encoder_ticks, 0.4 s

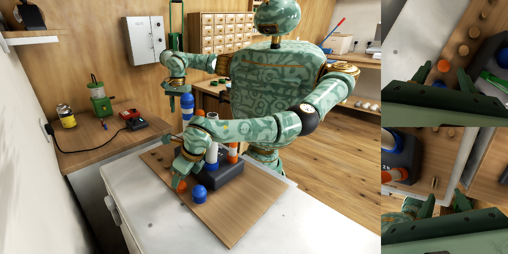R joints 116 70 -97 131 131 -108 76, 394 -281 161, 8 3 -100, 34 -94 0, 48. L joints 89 -1 -76 44 112 -90 -12, 629 -42 69, 6 -35 -94, -99 -17 0, 64. Torso joints 284. Camera 940 298 516, -64 -59 -49, -67 74 -4
3372,2839,945,3534,3543,817,2911,48,3062,2037,1182,2548,3322,1023,1914,64,284

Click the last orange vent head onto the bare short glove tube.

3372,2839,945,3533,3543,817,2911,48,3045,2031,1179,2537,3306,1042,1898,52,284
